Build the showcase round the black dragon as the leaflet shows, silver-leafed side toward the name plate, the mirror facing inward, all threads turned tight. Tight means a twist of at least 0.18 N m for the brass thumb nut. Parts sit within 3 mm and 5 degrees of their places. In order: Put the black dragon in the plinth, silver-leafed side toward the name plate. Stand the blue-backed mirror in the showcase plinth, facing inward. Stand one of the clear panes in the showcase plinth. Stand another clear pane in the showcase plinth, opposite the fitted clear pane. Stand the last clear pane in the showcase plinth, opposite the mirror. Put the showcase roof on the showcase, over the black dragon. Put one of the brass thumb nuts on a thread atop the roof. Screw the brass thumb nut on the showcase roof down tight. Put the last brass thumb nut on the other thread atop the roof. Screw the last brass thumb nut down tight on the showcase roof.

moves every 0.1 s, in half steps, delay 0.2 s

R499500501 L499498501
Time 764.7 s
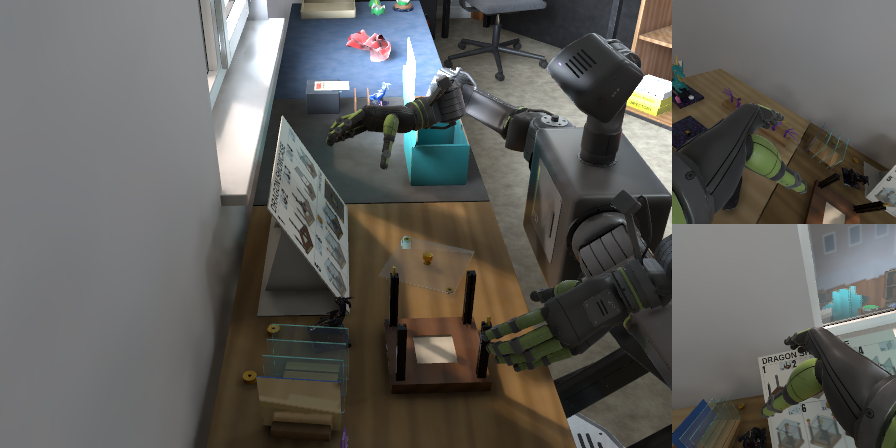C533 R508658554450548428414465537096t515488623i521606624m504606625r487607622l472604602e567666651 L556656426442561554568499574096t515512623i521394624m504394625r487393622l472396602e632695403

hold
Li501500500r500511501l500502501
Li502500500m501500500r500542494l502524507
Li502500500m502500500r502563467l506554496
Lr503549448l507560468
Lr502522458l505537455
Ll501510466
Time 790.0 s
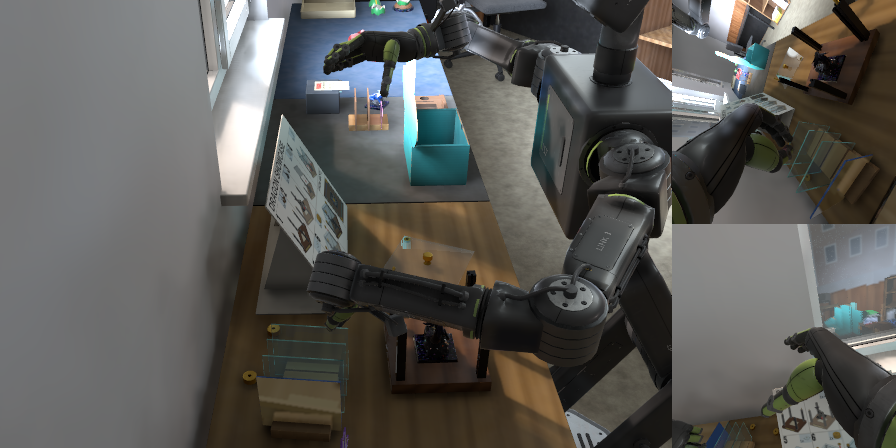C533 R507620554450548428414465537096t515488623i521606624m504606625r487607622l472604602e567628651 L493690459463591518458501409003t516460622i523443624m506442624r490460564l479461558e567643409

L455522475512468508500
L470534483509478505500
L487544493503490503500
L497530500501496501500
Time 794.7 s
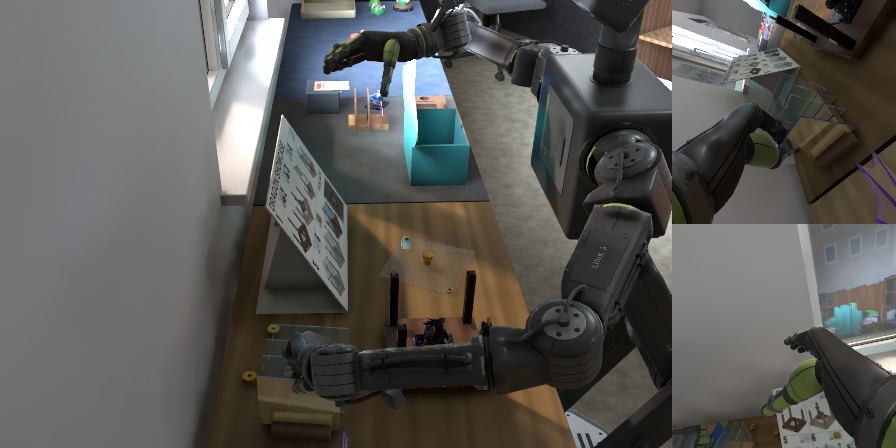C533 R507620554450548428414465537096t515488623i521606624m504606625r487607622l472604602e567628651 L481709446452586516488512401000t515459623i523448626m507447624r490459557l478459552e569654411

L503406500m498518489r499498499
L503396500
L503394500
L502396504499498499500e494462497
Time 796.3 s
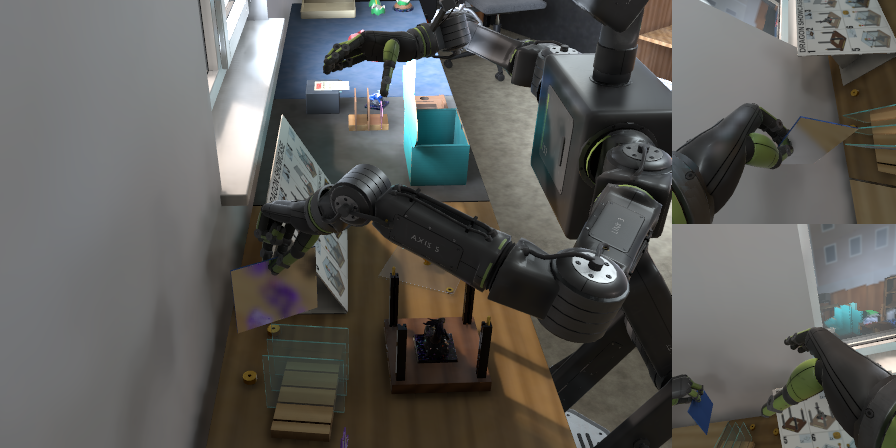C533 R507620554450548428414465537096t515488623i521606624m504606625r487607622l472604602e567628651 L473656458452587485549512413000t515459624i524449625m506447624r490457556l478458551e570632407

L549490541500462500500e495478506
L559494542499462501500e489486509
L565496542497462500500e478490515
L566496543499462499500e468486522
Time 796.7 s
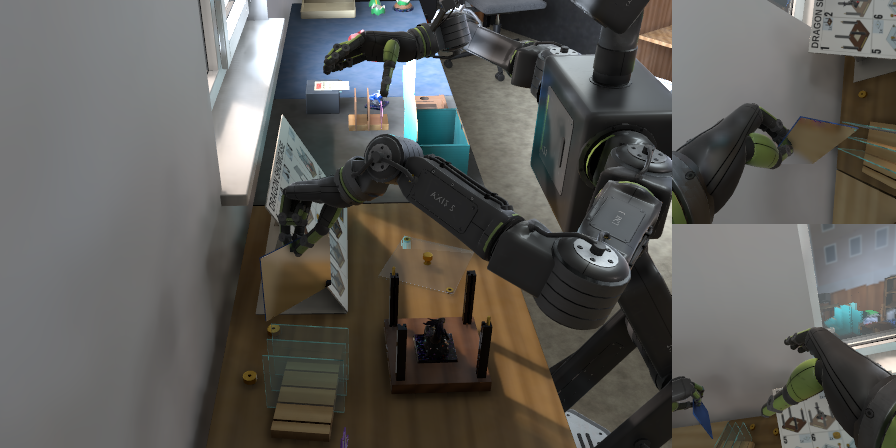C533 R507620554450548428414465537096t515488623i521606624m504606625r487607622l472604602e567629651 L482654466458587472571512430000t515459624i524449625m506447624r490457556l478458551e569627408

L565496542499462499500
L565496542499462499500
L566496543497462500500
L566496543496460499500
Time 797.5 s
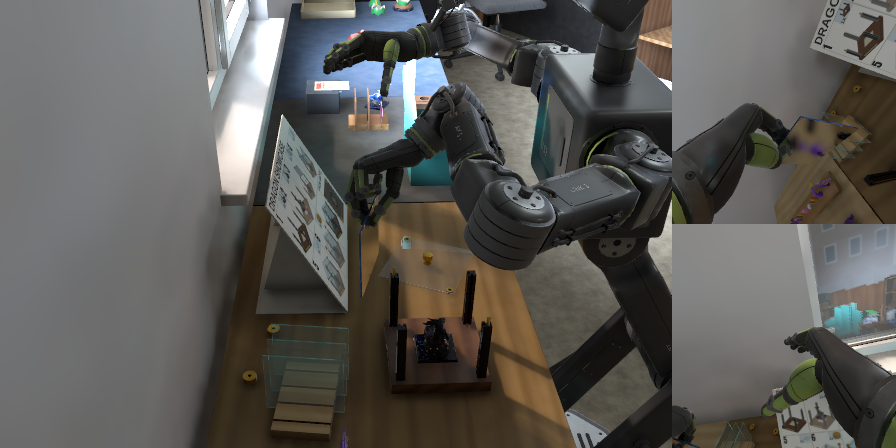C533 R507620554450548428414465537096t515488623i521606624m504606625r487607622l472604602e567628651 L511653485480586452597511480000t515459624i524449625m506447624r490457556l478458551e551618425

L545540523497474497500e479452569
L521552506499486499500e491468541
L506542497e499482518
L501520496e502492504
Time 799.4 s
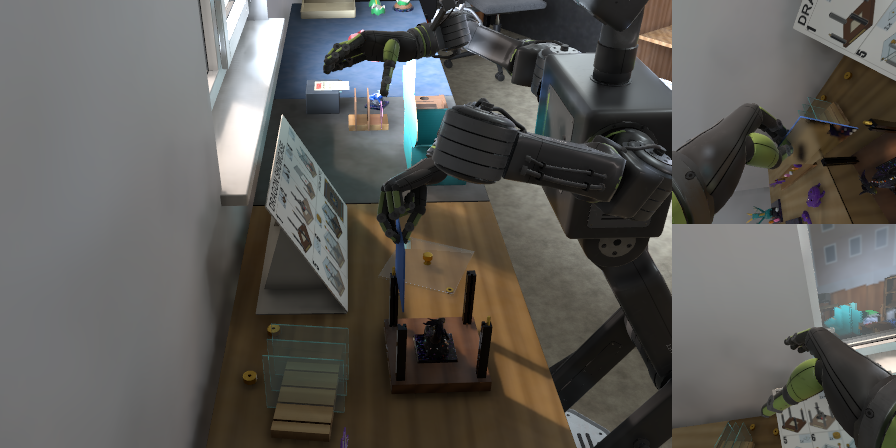C533 R507620554450548428414465537096t515488623i521606624m504606625r487607622l472604602e567628651 L523668493489584447599513501000t515459624i524449625m506447624r490457556l478458551e543602448

hold
hold
hold
hold
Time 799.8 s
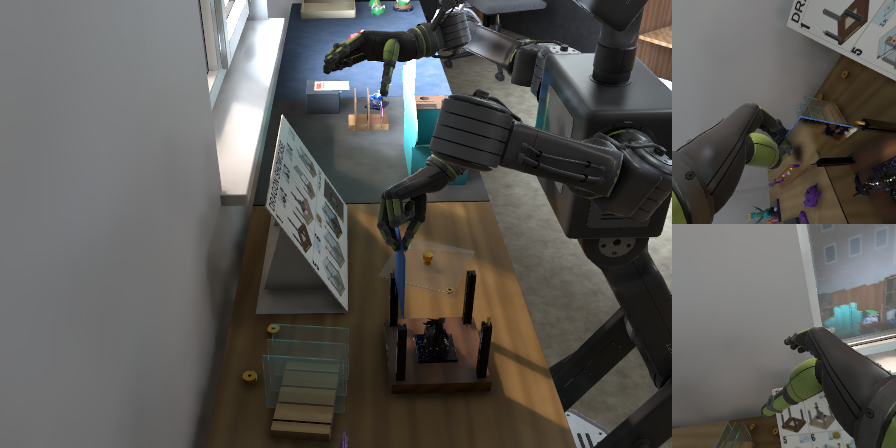C533 R507620554450548428414465537096t515488623i521606624m504606625r487607622l472604602e567628651 L523672493489584447599514501000t515459624i524449625m506447624r490457556l478458551e542600452

L501502499e502496504
L503506500e502490510
L506508500500500503500e500488514
L506508500e500490514
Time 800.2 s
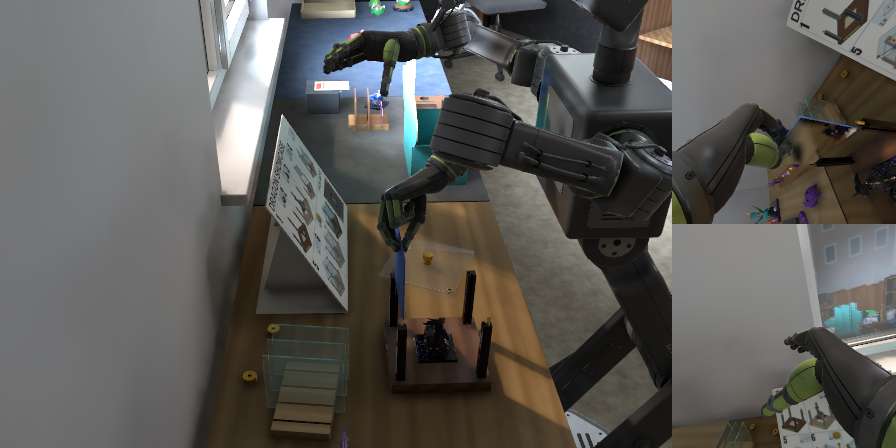C533 R507620554450548428414465537096t515488623i521606624m504606625r487607622l472604602e567628651 L523672493489584447599514501000t515459624i524449625m506447624r490457556l478458551e542600452

L500504500e500496506
L496502499e499498501
L500500500e500494506
L507498501e503488511
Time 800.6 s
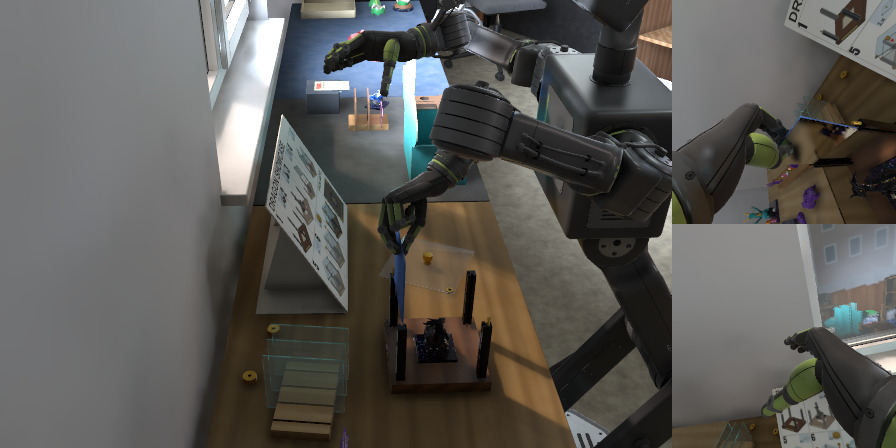C533 R507620554450548428414465537096t515488623i521606624m504606625r487607622l472604602e567628651 L523674493488584447599515501000t515459624i524449625m506447624r490457556l478458551e543598455

L504498501e506484511
L497498500e506484508
L503498500
L508498500
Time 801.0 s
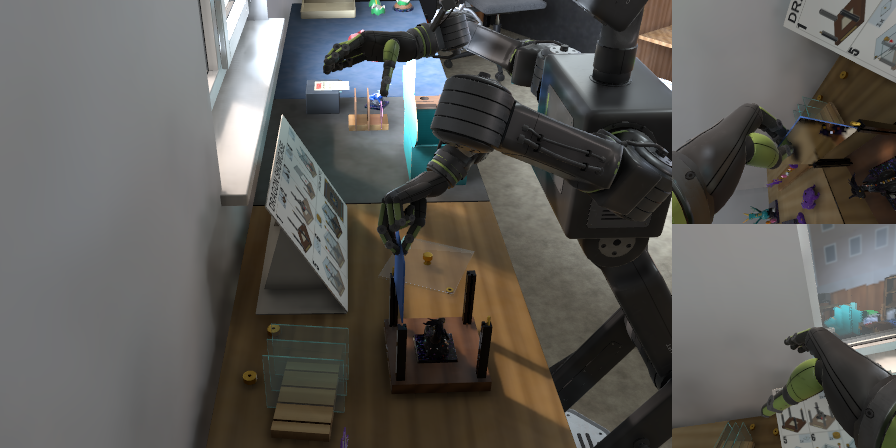C533 R507620554450548428414465537096t515488623i521606624m504606625r487607622l472604602e567628651 L523674494488584447599515501000t515459624i524449625m506447624r490457556l478458551e543595457

L503498500
L497498500
L500498500
L508500500501500499500
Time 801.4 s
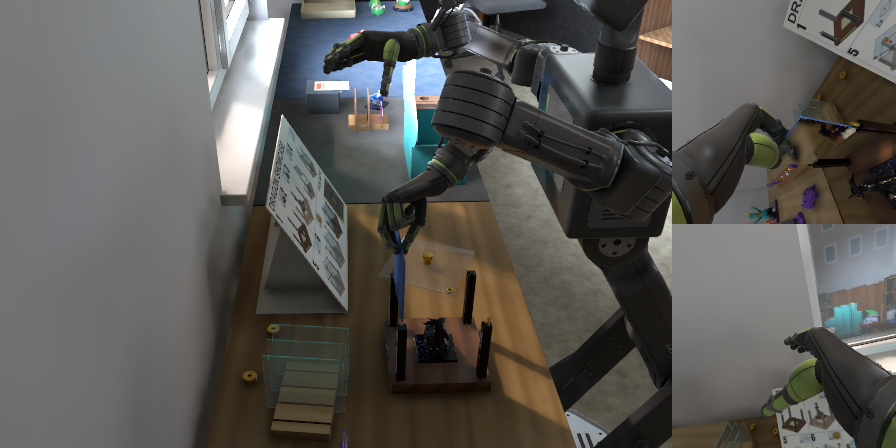C533 R507620554450548428414465537096t515488623i521606624m504606625r487607622l472604602e567628651 L523674494488584447599515501000t515459624i524449625m506447624r490457556l478458551e543594458

L506500500503500500500
L497500497
L500500497
L507500498
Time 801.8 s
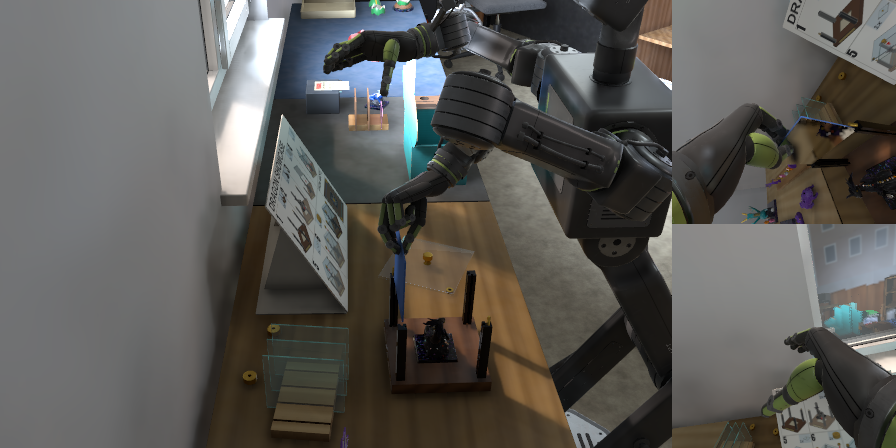C533 R507620554450548428414465537096t515488623i521606624m504606625r487607622l472604602e567628651 L523674494488584448599515501000t515459624i524449625m506447624r490457556l478458551e543595457

L504500498503500500500
L497500497
L500500497
L507500496
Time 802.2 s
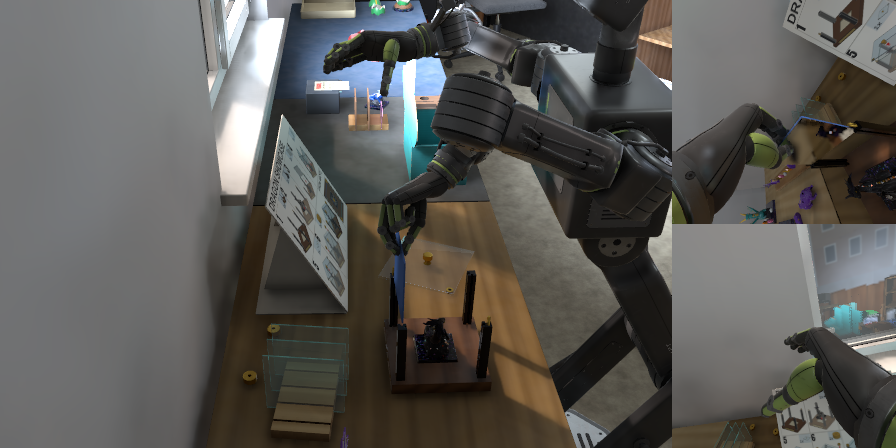C533 R507620554450548428414465537096t515488623i521606624m504606625r487607622l472604602e567628651 L523675494488585449599514502000t515459624i524449625m506447624r490457556l478458551e543595457

L506500497503500500500
L497500497
L500500497
L506500497
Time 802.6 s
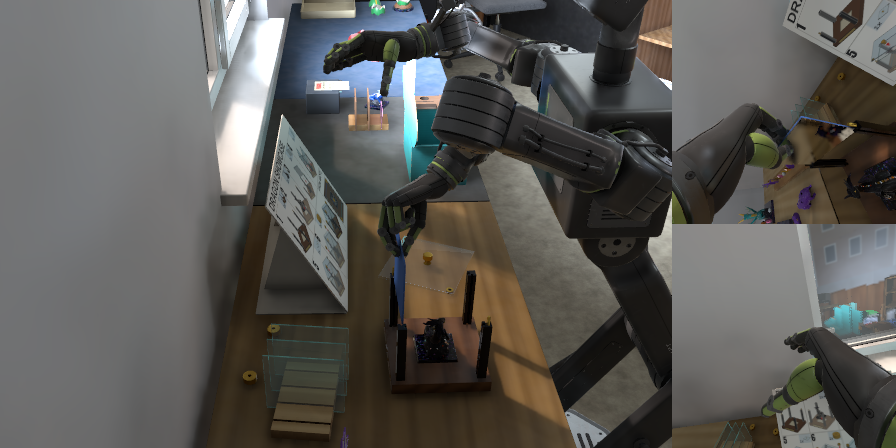C533 R507620554450548428414465537096t515488623i521606624m504606625r487607622l472604602e567628651 L523675494489586449599514502000t515459624i524449625m506447624r490457556l478458551e543595456

L506502497
L503504497503500500500t508462477i493524486m499517490
L501504496
L500504494
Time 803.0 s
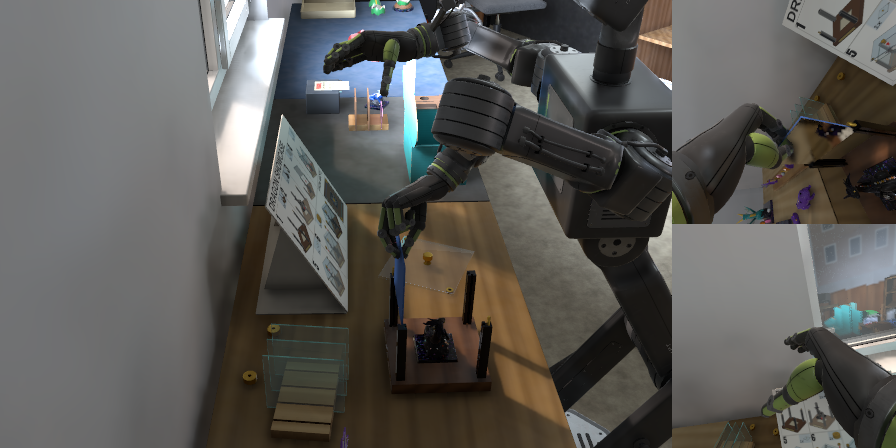C533 R507620554450548428414465537096t515488623i521606624m504606625r487607622l472604602e567628651 L523676494489586450599514502000t515459624i524449625m506447624r490457556l478458551e543596456

L501504496501500501500
hold
hold
L503508497504500498500
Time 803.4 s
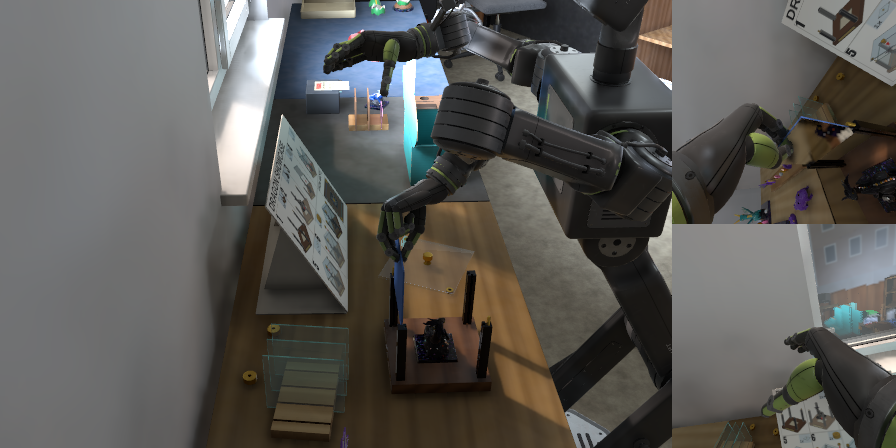C533 R507620554450548428414465537096t515488623i521606624m504606625r487607622l472604602e567628651 L523677493488586451599515502000t515460624i524449625m506447625r490457556l478458551e543597455

L503520494507500498500
L501538493506502500500e490524499
L501556496504502501500e480534509
L501566499503500500500e475546518
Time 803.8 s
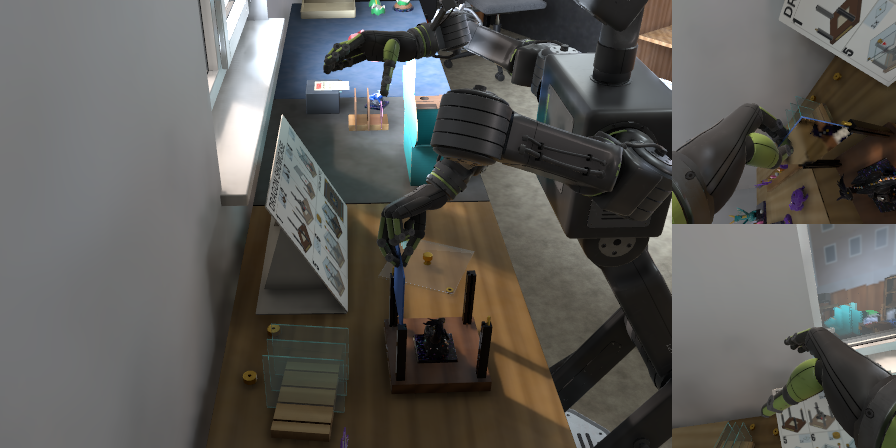C533 R507620554450548428414465537096t515488623i521606624m504606625r487607622l472604602e567628651 L523681493489588453599514503000t515460624i524449625m506447625r490457556l478458551e542599453

L501570501e474552519
L503566503e477552519
L503556503e482544519
L503536503
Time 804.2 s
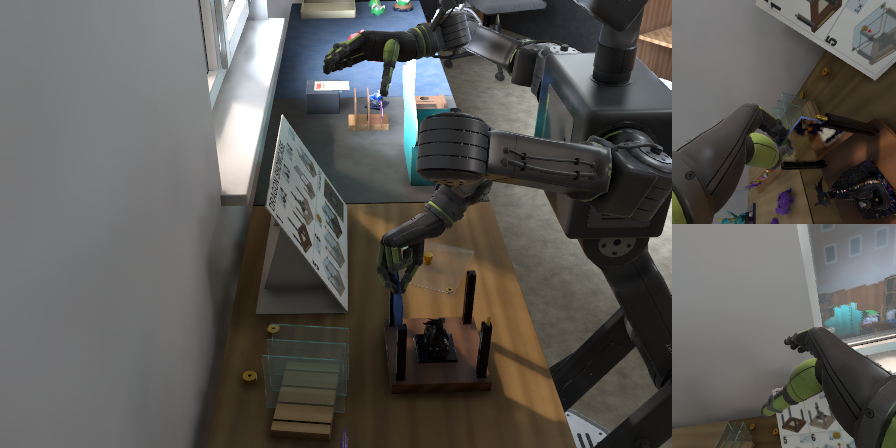C533 R507620554450548428414465537096t515488623i521606624m504606625r487607622l472604602e567628651 L522696492489588454599514502000t515460624i524449625m506447625r490457556l478458551e538608457

L501520501
L501510501
hold
hold
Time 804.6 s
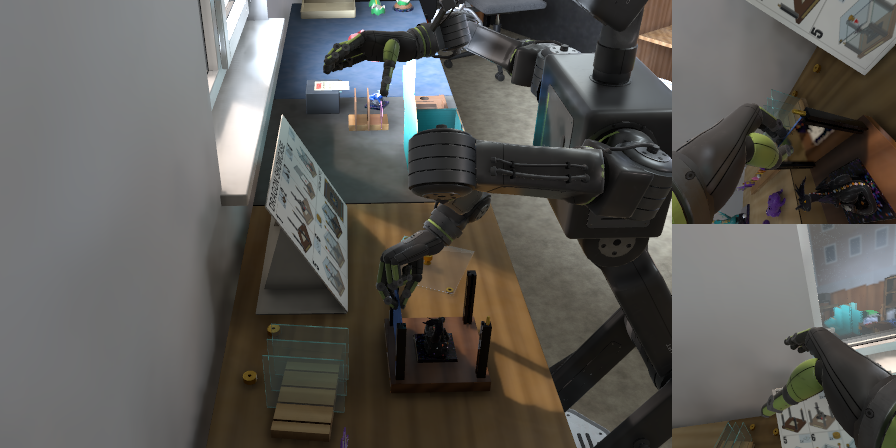C533 R507620554450548428414465537096t515488623i521606624m504606625r487607622l472604602e567628651 L523704492489588454599514502000t515460624i524449625m506447625r490457556l478458551e535615460

hold
Lt503479491i496513494m500509495
Lt499500500i500501500m500501500
Lt500502500i500498500m500498500
Lt500503500i500496500m500496500
Lt500507500i501487501m500492500r500501502l500501501
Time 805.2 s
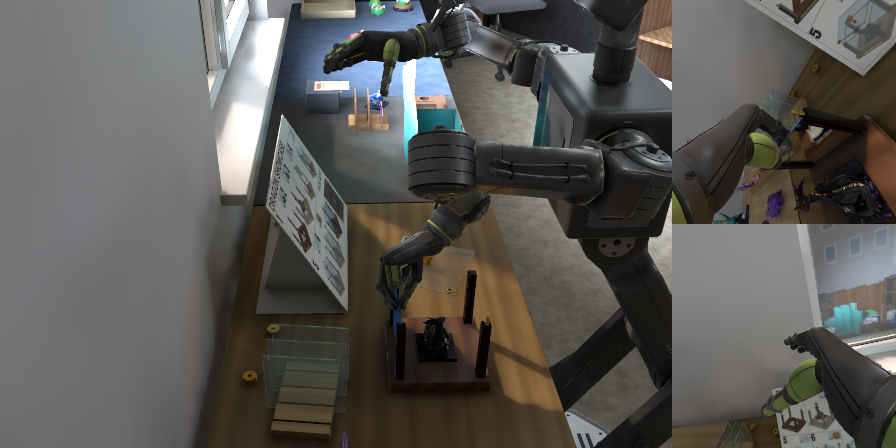C533 R507620554450548428414465537096t515488623i521606624m504606625r487607622l472604602e567628651 L522704493489588454599514502000t515462624i524448626m506446625r490457556l478458551e535616460

Lt500507500i500490500m500492500r501503503l500500503
Lt500504500i500495499m500495500r500501505l500501503
Li499500499r500501503l501502506
L503486497r500500502
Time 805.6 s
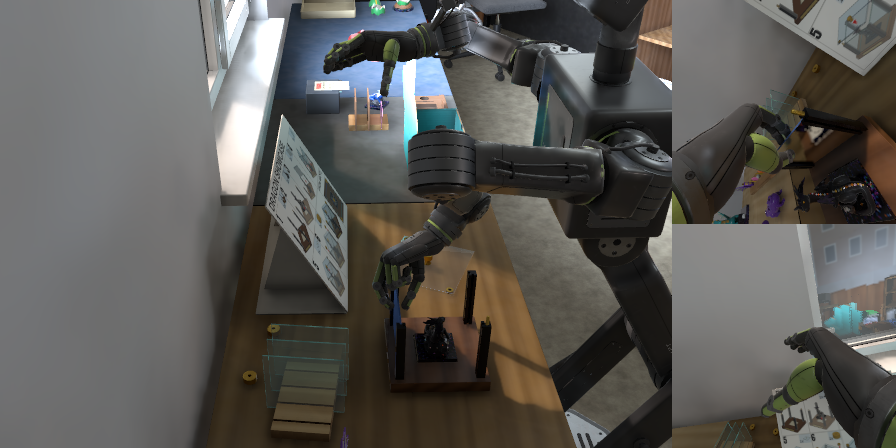C533 R507620554450548428414465537096t515488623i521606624m504606625r487607622l472604602e567628651 L522704493489588454599514502016t515468624i524437626m506438625r490459558l478459553e535616460

L503466497r500500502l500500503
L501444499r500500502l500500502
L503426497r500500502e523442478
L503436497r500500502l501500501e522448482
